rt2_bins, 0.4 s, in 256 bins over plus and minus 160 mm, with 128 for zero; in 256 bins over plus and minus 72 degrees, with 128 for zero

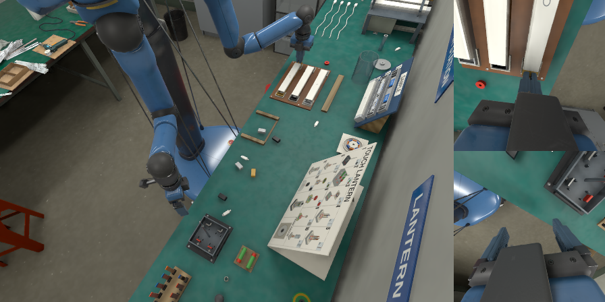R 266 -426 67, 4 -3 -100, 67 -74 5, 94. L 356 450 41, 1 1 -100, -100 0 -1, 4. Base. Camera 670 -611 908, -36 42 -83, 86 49 -12

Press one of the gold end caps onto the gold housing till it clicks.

0 128 128 128 128 128 128 0 131 131 144 128 127 128 236 128 128 128
